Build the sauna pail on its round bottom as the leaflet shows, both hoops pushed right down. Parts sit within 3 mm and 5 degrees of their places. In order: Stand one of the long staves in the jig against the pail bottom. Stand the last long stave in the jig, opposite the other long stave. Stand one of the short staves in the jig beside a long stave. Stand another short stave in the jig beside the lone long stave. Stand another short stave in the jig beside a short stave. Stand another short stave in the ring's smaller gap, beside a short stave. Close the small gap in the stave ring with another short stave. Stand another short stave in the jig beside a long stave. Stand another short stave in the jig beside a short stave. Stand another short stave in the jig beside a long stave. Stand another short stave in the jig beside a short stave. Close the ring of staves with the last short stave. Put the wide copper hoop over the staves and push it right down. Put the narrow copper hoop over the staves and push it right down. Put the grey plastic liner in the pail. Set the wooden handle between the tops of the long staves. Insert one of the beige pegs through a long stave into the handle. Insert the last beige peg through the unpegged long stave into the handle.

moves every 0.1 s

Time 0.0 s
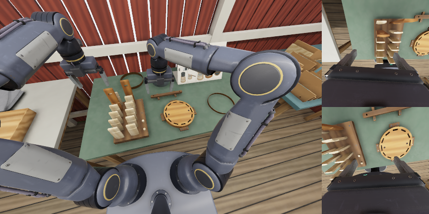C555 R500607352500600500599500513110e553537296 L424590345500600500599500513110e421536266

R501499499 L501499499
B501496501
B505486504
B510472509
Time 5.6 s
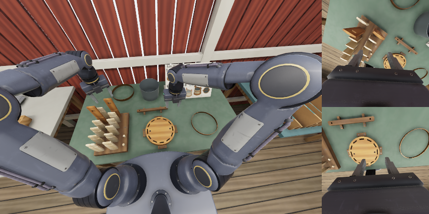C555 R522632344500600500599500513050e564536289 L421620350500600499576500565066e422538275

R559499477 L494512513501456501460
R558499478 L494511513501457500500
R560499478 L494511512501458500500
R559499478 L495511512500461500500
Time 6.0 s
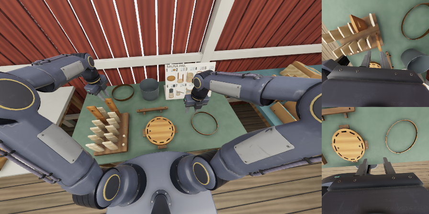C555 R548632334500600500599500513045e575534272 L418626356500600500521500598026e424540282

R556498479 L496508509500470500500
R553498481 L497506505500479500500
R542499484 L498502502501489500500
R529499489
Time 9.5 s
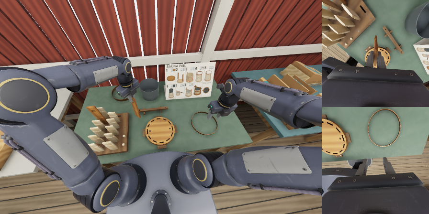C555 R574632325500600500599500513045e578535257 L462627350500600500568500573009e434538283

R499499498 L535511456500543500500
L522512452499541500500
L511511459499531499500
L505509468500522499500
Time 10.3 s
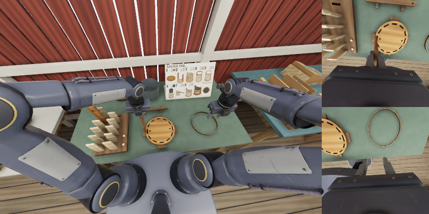C555 R574632325500600500599500513045e578535257 L474634327500600500599500512009e432535274

hold
hold
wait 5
L505504499
L510508500
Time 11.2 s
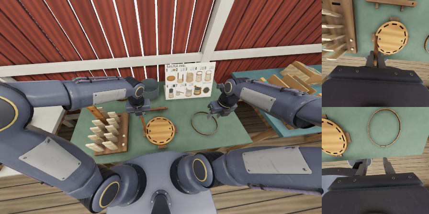C555 R574632325500600500599500513045e578535257 L475634327500600500599500513009e432535275

L508508500
L503507500
L500507499
L500506499
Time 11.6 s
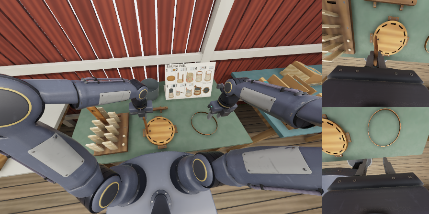C555 R574632325500600500599500513045e578535257 L477638328499600500599500513009e434536278

L500504499
hold
hold
hold
L500503498
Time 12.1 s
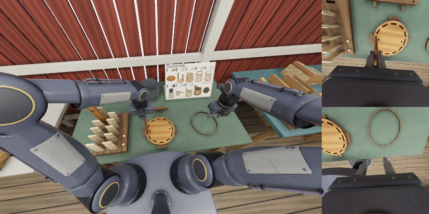C555 R574632325500600500599500513045e578535257 L477639328500600500599500513009e435536279

L500507498500500500517
L500506499
hold
hold
hold
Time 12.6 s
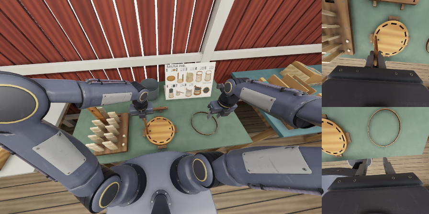C555 R574632325500600500599500513045e578535257 L477641328499600500599501513009e435536280

hold
hold
hold
L499497499
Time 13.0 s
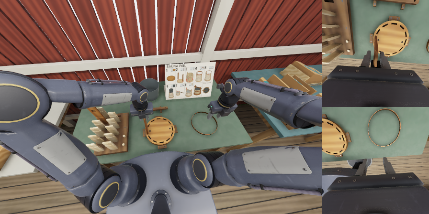C555 R574632325500600500599500513045e578535257 L477641328499600500599501513026e435536280

L499485499
L499471499
L495460500500501500500
L485459501500504500500
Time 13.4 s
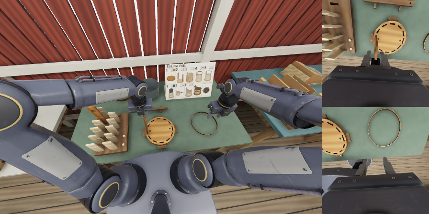C555 R574632325500600500599500513045e578535257 L476631328499600500599501512026e432535274

L465471506500518500500
L446489510500532500500
L435499512500538500500
L432503512500539500500
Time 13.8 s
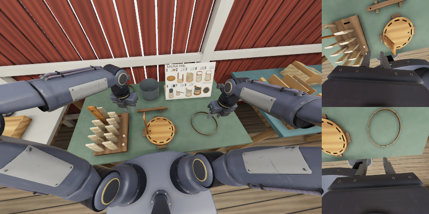C555 R574632325500600500599500513045e578535257 L460623331500600500598500480026e424535267

L432505512500539501500
L432506512500538501500
L432506513500538501500
L432506513500539501500
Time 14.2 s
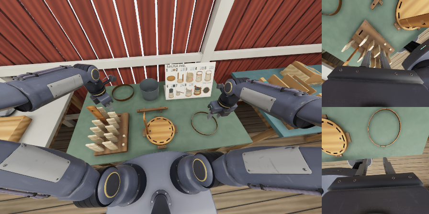C555 R574632325500600500599500513045e578535257 L427626338500600500566500425026e418537266

L434506512500538500500
L437505511500535500500
L451504509501528501500
L467503506501519501500
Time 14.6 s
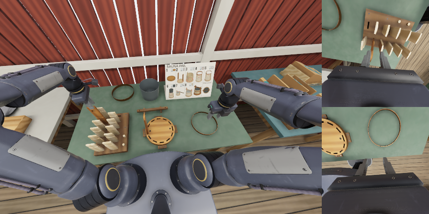C555 R574632325500600500599500513045e578535257 L401628343501600500522499402026e412541271

L484500503501510501500
L495500501
hold
L501499499500500500500
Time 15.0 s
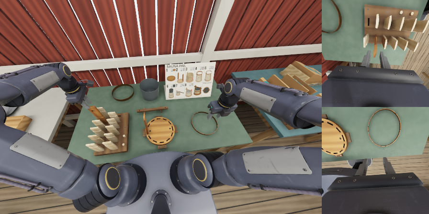C555 R574632325500600500599500513045e578535257 L396629344500600500513500401026e411542272

hold
hold
hold
L500510499
L500521499
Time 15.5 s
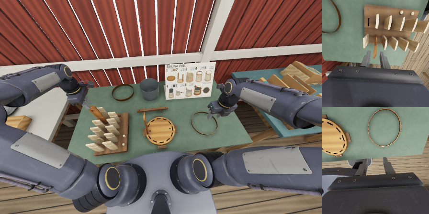C555 R574632325500600500599500513045e578535257 L396632344500600500513500401026e411542273

L500525499
L500521499500500500474
L501512498
hold
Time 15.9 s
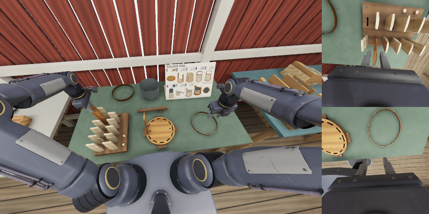C555 R574632325500600500599500513045e578535257 L396639344500600500513500401026e410544276

L500500499
hold
hold
hold
hold
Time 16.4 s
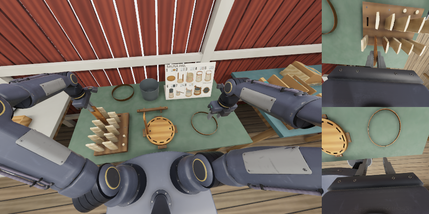C555 R574632325500600500599500513045e578535257 L396639344500600500513500401009e409544276

L500497499
L500485499
L501471500
L501460499
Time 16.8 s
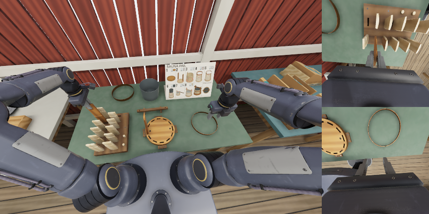C555 R574632325500600500599500513045e578535257 L396633344500600500513500401009e411542273

L500453499
L500449499
L502451499
L508454500500499500500
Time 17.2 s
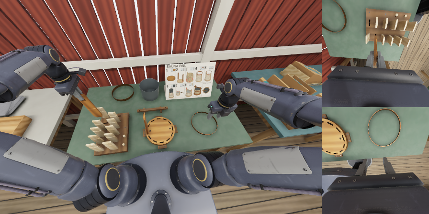C555 R574632325500600500599500513045e578535257 L397610344500600500513500401009e413540268

L518458501500496500500
L537470503500488500500
L554484505500480500500
L564493507500477500500
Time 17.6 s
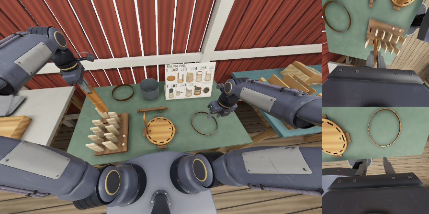C555 R574632325500600500599500513045e578535257 L415598346500600500534500406009e417538267

L567498507500477500500
L567500506500477500500
L565499505500477499500
L566499505500477499500
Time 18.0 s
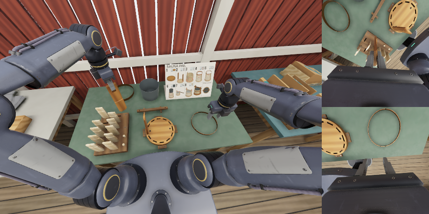C555 R574632325500600500599500513045e578535257 L444598349500600500564500423009e422537272

L565499505500477500500
L566500502500477500500
L567500498500477499500
L566499493501477499500
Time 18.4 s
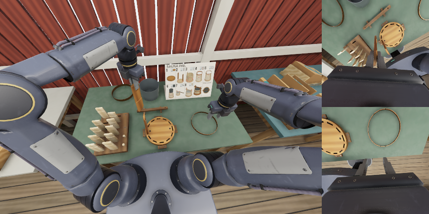C555 R574632325500600500599500513045e578535256 L469599350499600500584500445009e432537281

L566499488501476499500
L563499484500477499500
L563499480500477500500
L563499478500477500500
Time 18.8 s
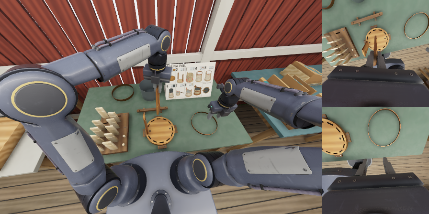C555 R574632325500600500599500513045e578535256 L501598342499600500598501482009e446537285

L562502478500477499500
L555512480500478499500
L547524483500481499500
L529537489500489499500
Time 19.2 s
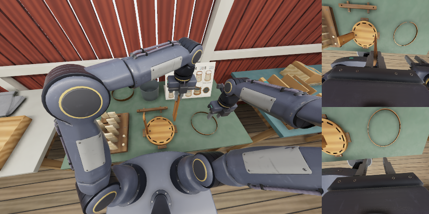C555 R574632325500600500599500513045e577535257 L524606335500600500599500511009e461539287

L514547494e510507510
L503551498e505508512
L499550499e506508512
L498542499e506507510
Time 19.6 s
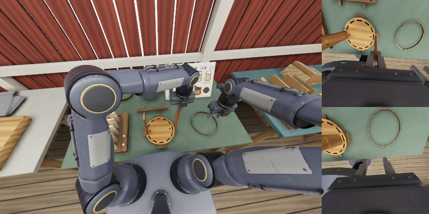C555 R574632325500600500599500513045e578535257 L526626334500600499599500513009e465543291

L499530499e505506508
L499516498
hold
hold
hold
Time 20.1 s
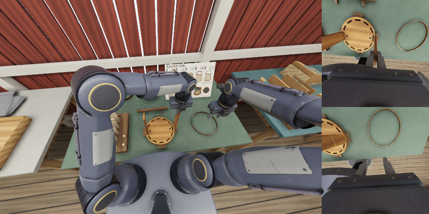C555 R574632325500600500599500513045e578535257 L526634334500600500599500513009e467544293

hold
L499499499
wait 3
L499499499
L498499499
L493502498
L488505498501500500500
L489506498
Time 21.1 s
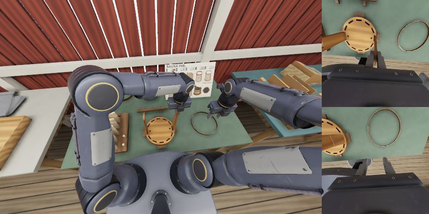C555 R574632325500600500599500513045e577535257 L524636334500600500599500512009e465544293

L494506499
L498507499
L499507499
hold
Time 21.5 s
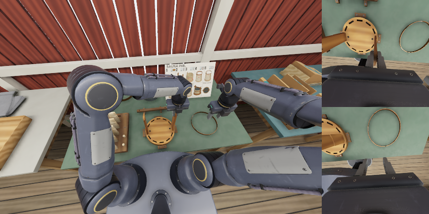C555 R574632325500600500599500513045e577535257 L522639334500600500599500512009e465544293

L498500499
hold
hold
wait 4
L498500499
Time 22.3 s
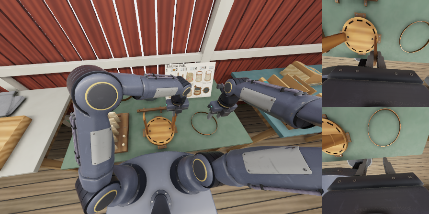C555 R574632325500600500599500513045e578535257 L522639334501600500599499513009e465544293

hold
hold
L499499499
L499501499
L499505499
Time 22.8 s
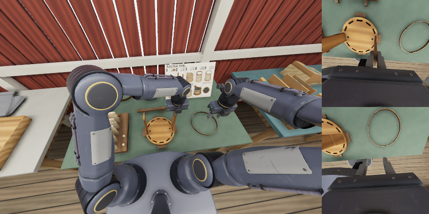C555 R574632325500600500599500513045e578535257 L522639334501600500599499513009e465544294

L499507499500500500517
hold
hold
hold
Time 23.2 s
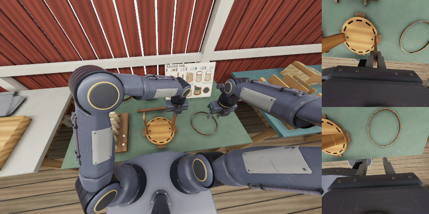C555 R574632325500600500599500513045e578535257 L522641334501600500599499513009e465545294

hold
hold
L499493498
L499479498
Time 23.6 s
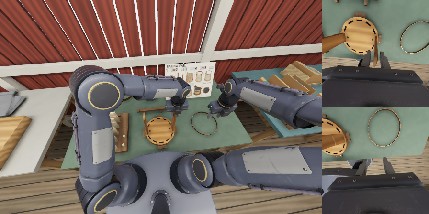C555 R574632325500600500599500513045e578535257 L522641334500600500599500513026e465544294

L499465499
L499455499
L498450499
L496449499
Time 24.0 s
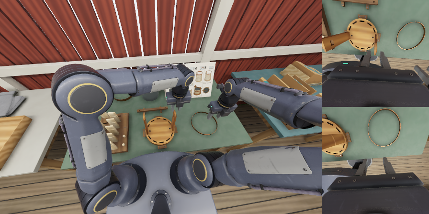C555 R574632325500600500599500513045e578535257 L522622334501600500599499513026e461540289

L484462498499495500500
L463484498498484500500
L444504498497474500500
L437517499496471499500
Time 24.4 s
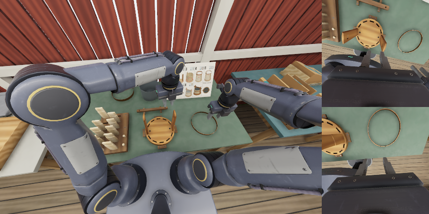C555 R574632325500600500599500513045e577535257 L507614334501600498594500534026e451536283

L438523498496472498500
L435526499497472498500
L437525498497473498500
L437525499497472498500
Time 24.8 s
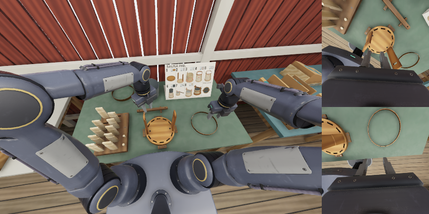C555 R574632325500600500599500513045e578535257 L484624334506600494575500566026e438535277

L437525499498472497500
L438525499498473497500
L438525499498473497500
L438524500499472497500
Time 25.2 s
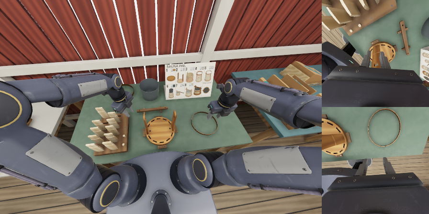C555 R574632325500600500599500513045e578535257 L453636334514599494537500593026e429535274

L437525500499472497500
L439524500500473497500
L446521500500476498500
L459516500500482498500
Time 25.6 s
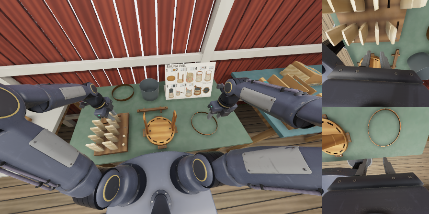C555 R574632325500600500599500513045e578535257 L427647334520598500497500600026e423538275

L475510500501489499500
L489504499
hold
L500499499500500500500
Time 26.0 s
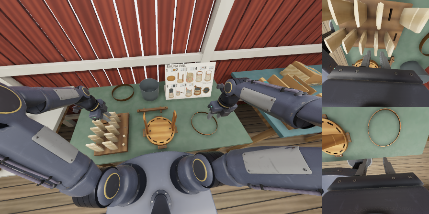C555 R574632325500600500599500513045e578535257 L420650334521598503487500599026e421539277

hold
hold
hold
L501499499
hold
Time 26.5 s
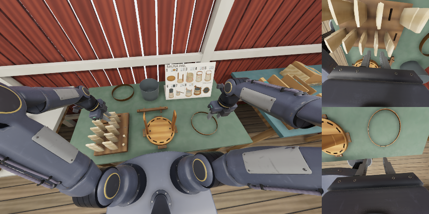C555 R574632325500600500599500513045e578535257 L421650334521598503487500599026e421539277

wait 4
L501499500
hold
hold
L500500499
hold
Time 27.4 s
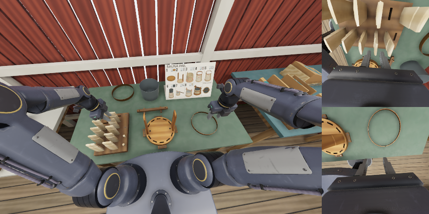C555 R574632325500600500599500513045e578535257 L421650335521598503487500599026e421539277

L500501499
L500509499
L500519499
L500523499
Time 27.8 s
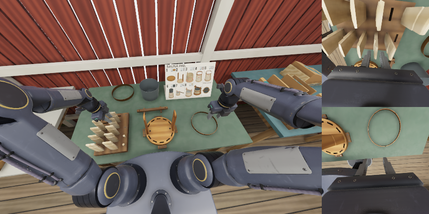C555 R574632325500600500599500513045e578535257 L421654335521598503487500599026e420540280

L501521499500500500474
L501514499
hold
hold
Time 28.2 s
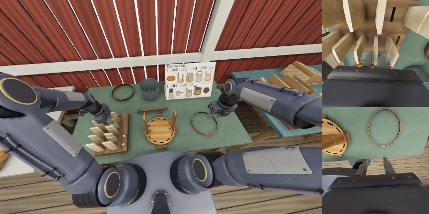C555 R574632325500600500599500513045e578535257 L421660335521598502487500599011e420543284

hold
hold
L500498499
L500488499
L501476499500501500500
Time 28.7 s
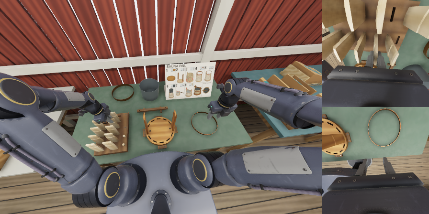C555 R574632325500600500599500513045e578535257 L421660334521598502487500599009e420542283

L508473500500511500500
L517478502500523500500
L526487505500534500500
L532495506500542500500
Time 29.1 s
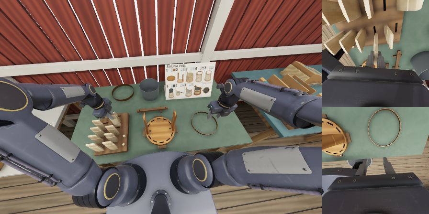C555 R574632325500600500599500513045e578535257 L426650336521598498511500599009e422540280

L534499505500545500500
L535499505500546500500
L534499505500546500500
L533500506500546500500
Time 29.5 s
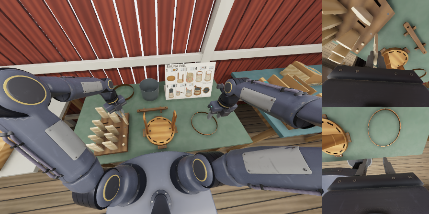C555 R574632325500600500599500513045e578535257 L441649338514598485571500570009e426542288

L533500507500546500500
L533499507500546500500
L532500506500546499500
L532503505500545499500
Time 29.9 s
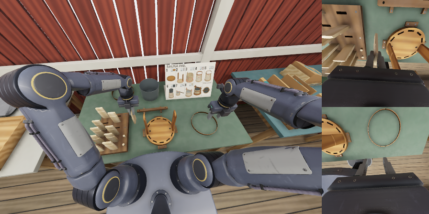C555 R574632325500600500599500513045e578535256 L457649342500598479600500498009e432546296

L534507501500534500500
L535510497501521500500
L532512493501511500500
L524511491
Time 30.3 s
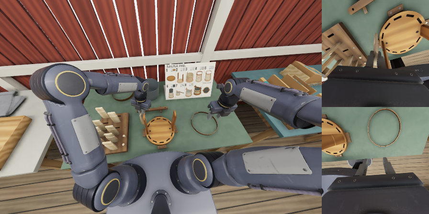C555 R574632325500600500599500513045e578535256 L472654341492598481592500462009e440548302

L513507494
hold
hold
hold
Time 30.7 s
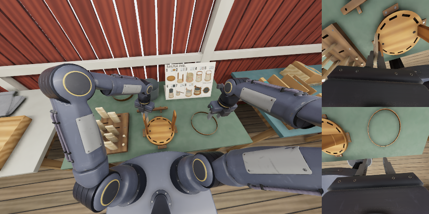C555 R574632325500600500599500513045e578535256 L475656340492598481592500462009e442549303

hold
hold
hold
L499499499
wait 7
L505502496
L510505494
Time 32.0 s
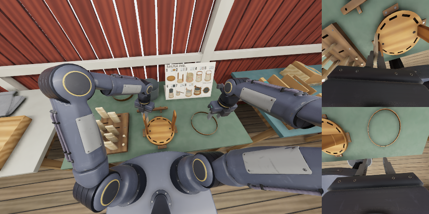C555 R574632325500600500599500513045e578535256 L476656340492598481593500462009e443549303

L509507495
L504507498
L500507499
L499506499
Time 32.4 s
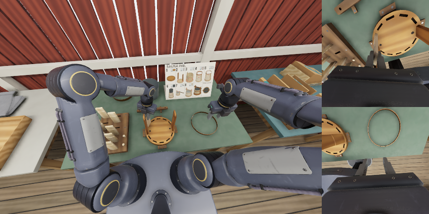C555 R574632325500600500599500513045e578535256 L478659339492598481592500462009e445550304

L499504499
hold
hold
hold
L500503499
